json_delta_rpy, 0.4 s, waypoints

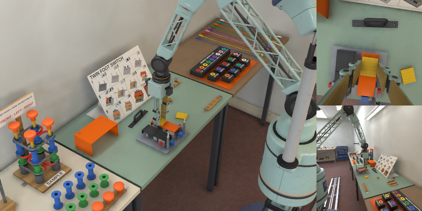R 664 171 80, 1 0 -100, -2 -100 0, 48. Base. Camera -326 1623 1443, 46 -66 -59, -82 -57 1

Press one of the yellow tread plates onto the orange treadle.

{"arm": {"position": {"x": 0.3, "y": -0.2, "z": -1.5}, "rotation": {"roll": 0.0, "pitch": 0.1, "yaw": 0.0}, "grip": 0.36}, "base": {"forward": 0.0, "left": 0.1, "turn_left": 0.0}}
